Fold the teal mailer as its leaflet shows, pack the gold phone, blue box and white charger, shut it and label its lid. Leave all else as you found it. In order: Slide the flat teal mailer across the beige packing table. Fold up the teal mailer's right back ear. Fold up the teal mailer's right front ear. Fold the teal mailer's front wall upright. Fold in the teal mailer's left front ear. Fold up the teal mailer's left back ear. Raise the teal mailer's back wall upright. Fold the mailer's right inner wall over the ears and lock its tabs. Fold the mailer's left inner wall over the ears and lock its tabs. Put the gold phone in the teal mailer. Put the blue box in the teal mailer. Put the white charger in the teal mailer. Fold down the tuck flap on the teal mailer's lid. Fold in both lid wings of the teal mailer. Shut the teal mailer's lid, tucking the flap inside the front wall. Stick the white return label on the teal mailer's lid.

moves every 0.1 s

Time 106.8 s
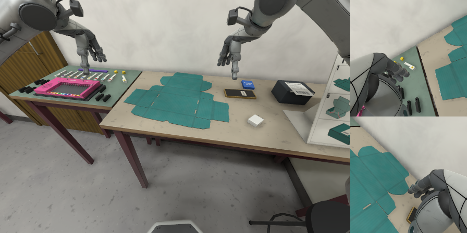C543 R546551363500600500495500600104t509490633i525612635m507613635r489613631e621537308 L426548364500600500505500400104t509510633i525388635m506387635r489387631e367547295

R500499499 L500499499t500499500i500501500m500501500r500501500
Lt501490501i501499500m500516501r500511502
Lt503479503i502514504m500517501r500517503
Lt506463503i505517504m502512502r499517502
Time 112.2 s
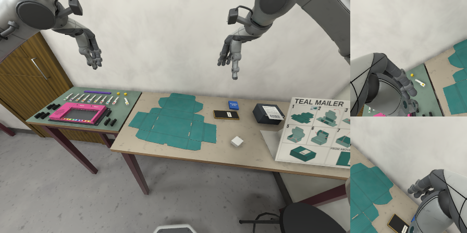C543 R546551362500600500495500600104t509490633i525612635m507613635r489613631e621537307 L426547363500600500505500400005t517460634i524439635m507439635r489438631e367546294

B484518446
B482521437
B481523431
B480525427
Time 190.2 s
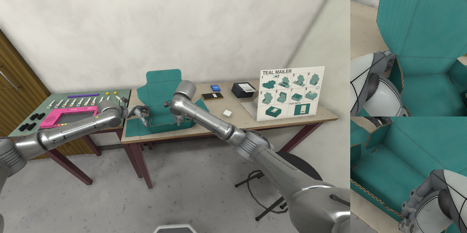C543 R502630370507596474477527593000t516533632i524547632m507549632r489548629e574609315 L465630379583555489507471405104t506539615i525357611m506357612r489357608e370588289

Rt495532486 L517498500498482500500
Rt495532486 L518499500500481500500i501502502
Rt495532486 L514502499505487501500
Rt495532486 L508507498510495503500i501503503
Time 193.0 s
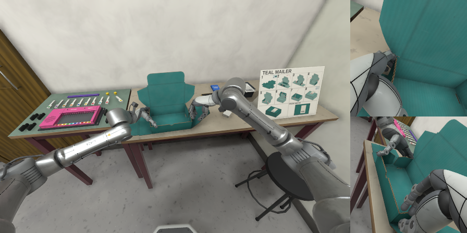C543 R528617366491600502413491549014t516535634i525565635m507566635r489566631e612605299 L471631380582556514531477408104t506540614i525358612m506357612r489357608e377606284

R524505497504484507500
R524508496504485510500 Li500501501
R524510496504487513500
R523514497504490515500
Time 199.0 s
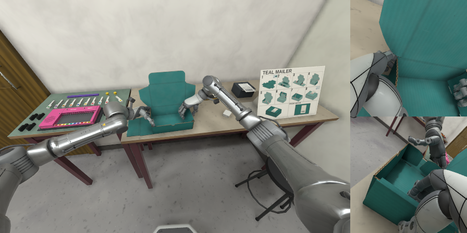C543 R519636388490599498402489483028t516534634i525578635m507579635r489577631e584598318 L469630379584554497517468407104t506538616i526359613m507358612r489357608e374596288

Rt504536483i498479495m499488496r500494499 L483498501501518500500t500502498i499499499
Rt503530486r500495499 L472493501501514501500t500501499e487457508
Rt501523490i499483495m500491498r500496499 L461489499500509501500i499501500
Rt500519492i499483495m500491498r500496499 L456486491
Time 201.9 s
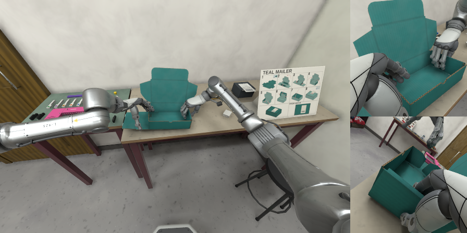C543 R519636388475597496405475483007t518546631i525570634m506569634r489568630e586600317 L467609358541591500475511404103t508513631i524394635m506394635r489394631e362571285

R502499499499500505500t494522489 L557504497513508513500t501489503i500508500m500510500r500510500e541523543
Rt494522489 L557504496513508512500t502489501i500509500m500510500r500510500e545519542
R500498498500500500500t494522489 L556504496512507511500t502490500i501510500m500510500r500511500
Rt494523489 L555508498510506510500t501494499i501510500m500511500r500511500
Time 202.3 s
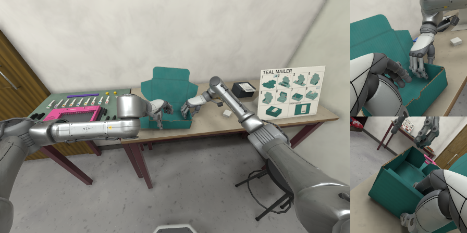C543 R519636388473596495405473483007t518546631i525570634m506569634r489568630e585601316 L491611357524596513462522410077t510499634i525406635m506407635r489408631e380579303

Rt494523489 L554514501508505508500t501495499i500510500m500511500r500511500
R500499499500500501500t494523489 L551521505505503504500t501493500i500511500m500511500r500510500e550518523
R500499499501500500500t494523489 L540519505t501491500i500511500m500505500r500505500
R499499498501500497500t494523489i498480492 L519510502t502490500i500505500m500505500r500504500
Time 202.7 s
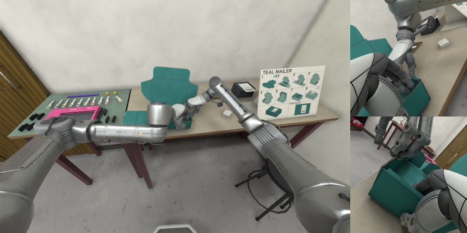C543 R519636388474596495405473483007t518546631i525570634m506569634r489568630e585601316 L510620359519597518457525413056t512491634i525420636m506418635r489418631e400586313

R498498498501500495500t494523489 Lt502489500i500503500
Rt494523489 Lt502489500
Rt494523489 L498498499500500500500t500497500i500503500
Rt494523489 L499499499t501487498i499509498m500504499
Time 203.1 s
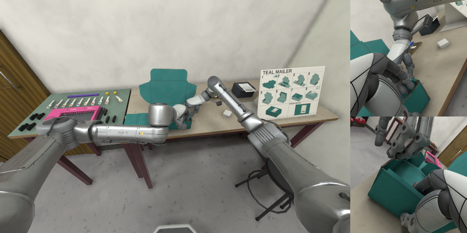C543 R519636388478597496404478483007t518546631i526569634m506569634r489569630e585600317 L510620360519596518457525413043t513481634i525422635m506421635r489420631e402587314

Rt494523489 Lt500499500i499500500m501500500
Rt494523489 Lt500499500i500499500m501500500
Rt494523489 Li501495501m500498501
R498499498t494523489 L498499499
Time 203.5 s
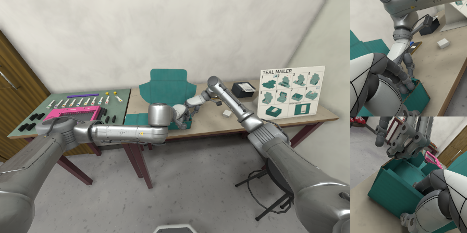C543 R519636388478597496404477483007t518546631i526569634m506569634r489569630e585600317 L510620359519596518457525413040t514478634i525422635m507422635r489420631e402587313

Rt494523489
Rt494523489
Rt494523489
Rt494523489 L500499499
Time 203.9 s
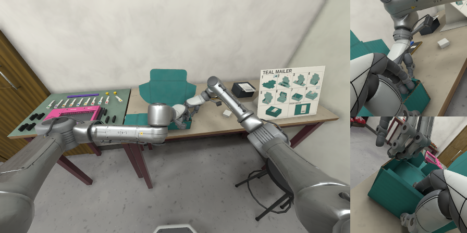C543 R518636388478597496404477483007t518546631i526569634m506569634r489569630e585600317 L509620360519596518457525413040t514478634i525421635m507421636r489420631e401587313

Rt494523489 L501499500
R499500499501500498500t494523489 L507499509500496500500
R499501498502500496500t494523490 L512499518500491500500
R499502498502500496500t494523490 L509499514500493500500
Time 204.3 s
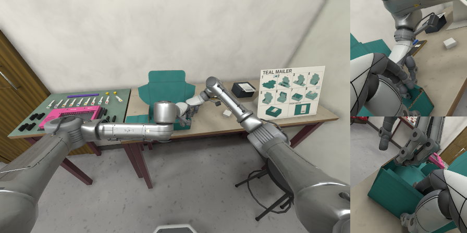C543 R518637387482598498403482483007t518546632i526569634m506569634r489569630e585600317 L513620365518597519464524410040t514478634i525421636m507421636r489420631e406588315

R499502498502500496500t494523489 L502499503
R498500498502500497500t494523489m500491496 L498499497501500500500
Rt494523489
Rt494523489
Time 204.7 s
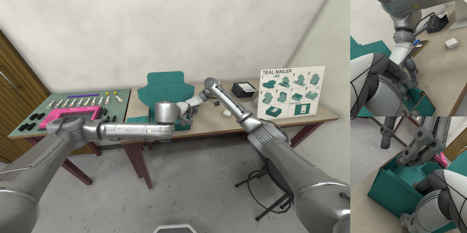C543 R518637388485599499403486482007t518546632i526569634m507569634r489569630e585600317 L513620365518596520464525410040t514478634i525421636m507421636r489420631e408588316

R500500499t494523489
Rt494523489r500495498
Rt494523489
Rt493517492i497485494m500493497r500496498 L500499500
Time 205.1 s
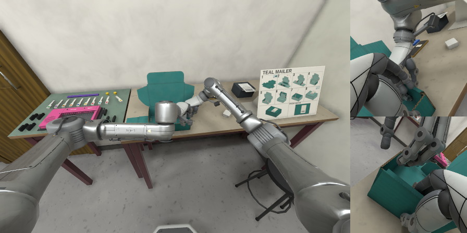C543 R518638388485599499403485482007t518546632i526569634m507569634r489569630e585600317 L513620365518596520464525410040t514478634i525421636m507421636r489420631e407588316

Rt493512495i497489496m500495498r500498499 L501499502500499500500
Rt494508497i498491497m500497499 L501503503
Rt495506498i499493497m500498499r499500500 L500513501
Rt495505499i499494498 L500520498
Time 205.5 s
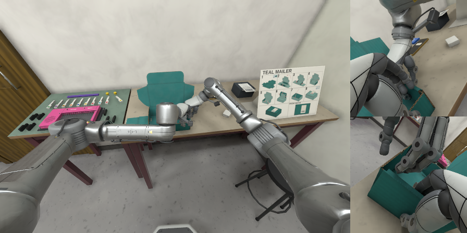C543 R518638388485599499403485482009t518544632i525570634m507570634r489569630e585600317 L513623366517596520465525410040t514478634i525421635m507421636r489420631e408590315

Rt495504499r500501500 L500522498e500512495
Rt496504499i499495499m500498500e500496502 L499523499
Rt496504499i500496499m500499500r500501501 L498524500
Rt496505498i500498499r500501501 L499524502i498505501
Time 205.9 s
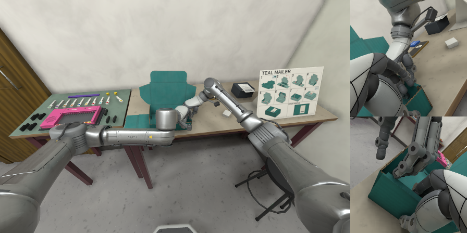C543 R518637389485599500403485482010t517542633i524568634m507569634r489570631e586599319 L514625367521595524465530411043t514478634i527416635m507421636r489420631e408594315

Rt496506498i500498500 L499525502i497507501
Rt497506498m499499500 L498515502i497509501
Rt497506498i500499500m499500500r500499500 L496492503t500499501i496511501
Rt497506498 L497480503i496512500
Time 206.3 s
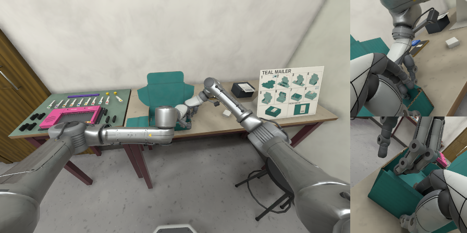C543 R518638388485599499403485482010t517543633i524570635m507569635r489570631e585599318 L513623366519596522465527410039t514478634i524423636m507421636r489420631e407592314

Rt496504499i500497499m500498499 L501482500
Rt496503499 L501490497i501498500
Rt496503499 Li502496500
Rt496503499 Li502496500
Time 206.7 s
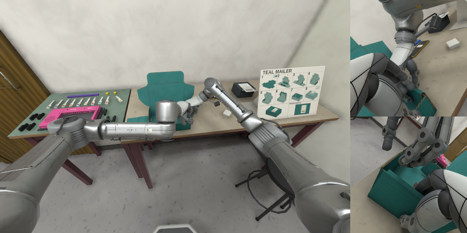C543 R518638388485599499403485482011t517543633i525570634m507569635r489570631e586599317 L513619366518596520465525410039t514477635i525423636m507421636r489420631e408589316

Rt496511496i499492498m500496499r500498500
Rt498523490i499486495m499492497r500497499
R500499499500500501500t500530485i498482493m499490496r500495499
R500499499499500503500t499530485
R500499499499500504500t499529485i498482493m500490495
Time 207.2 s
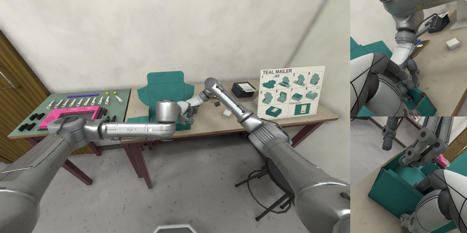C543 R518638388483599499403483482007t518545632i524568634m506568634r489568631e586599317 L513619366517596520465525410039t514477635i525422636m507421636r489420631e408588316

R501500498499500505500t498529485r500496499
R501500499500500504500t498528486m500490496r500496499
Rt498528486
Rt497528486r500495499
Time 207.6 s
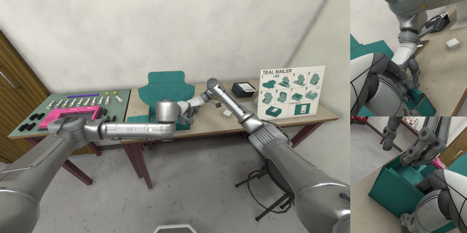C543 R518638388478598498404478482007t518545632i525569634m507568634r489568631e586600316 L513619366517596520465525410039t514477635i525422636m507421636r489420631e408588316

Rt497528486
Rt497527486
Rt497527486r500495498
Rt496527486
Rt496527486
Rt496527486
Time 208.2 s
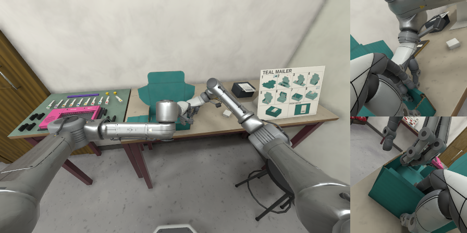C543 R518638388478598498404478482007t518545632i525568634m507568634r489567631e586600316 L513619366517596520465525410039t514477635i525422636m507421636r489420631e408588316

Rt496527486 L499500499500501500500
Rt495527486 L498502501500502500500
Rt495527487m500490495 L498506502500502500500e497499499
Rt495527487 L499511500
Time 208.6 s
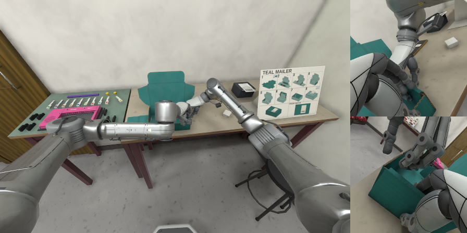C543 R518638388478598498404478482007t518545632i525568634m507568634r489567631e586600316 L513621366518597519463525410039t514477635i525422636m507421636r489420631e407588315

Rt494527487 L500512499
R499499498500500498500t494527487 L500510499
R499499498500500495500t494527487 L499509499
R498500498501500495500t494527487 L499512499i499499500
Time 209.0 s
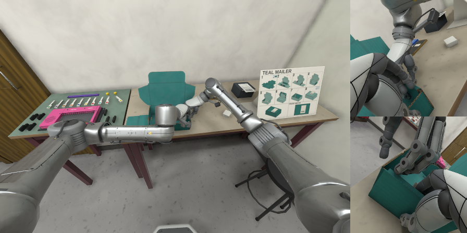C543 R518638388483599499403483482007t518544633i525568634m507567634r489567631e585600317 L513624367519596521463526411040t514477635i525421635m507421636r489420631e407591315

R498500499501500495500t494527486 L499516499
R499501499500500495500t494528486m499491496 L499519500
R499501499500500496500t494528486 L499520501
Rt494528486 Li500502501
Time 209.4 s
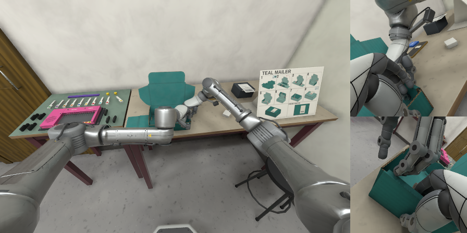C543 R518638389489599500402489483007t518544633i525567634m506567634r489566630e585599319 L513625367521595523463529412040t514477635i525420634m507421636r489420631e407593315

Rt494528486
Rt494528486i498484494
Rt494529486 Li499503502
Rt494529486
Rt493529486
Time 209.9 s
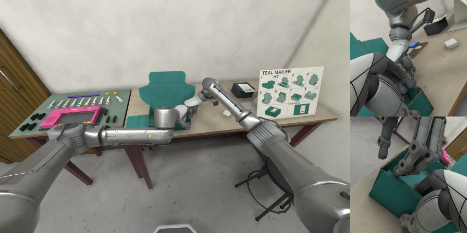C543 R518638389489599500402489483007t518544633i524567634m506567633r489566630e585599319 L513625367521595523463530412040t514477634i525420635m507421636r489420631e407594314

Rt493529485 L499520501i499503502
R500501499500500499500t493529485 L499522501
R499502499500500497500t493529485 L499524501i499504501
R499502499500500496500t493529485 L499526501
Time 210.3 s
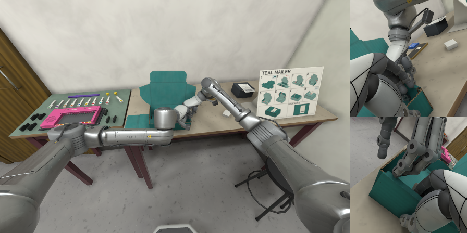C543 R518638389492600500402492483007t517543633i524567634m506566633r489565630e584598320 L513625367522595524463531412041t514477634i526419636m507421636r489420631e407594314

R499502499500500497500t493529485 L499526502i498505500
Rt494530485 Li498507500
Rt494531485
Rt494531485m500493497 L498525503i498509500
